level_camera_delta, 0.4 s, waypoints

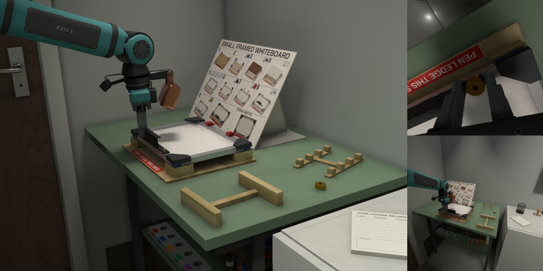R -181 392 1237, 2 100 1, -22 -1 97, 28. Base. Camera 1258, -1 32 95, 100 5 0

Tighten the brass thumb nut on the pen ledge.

R500500501497375498500 B500500500
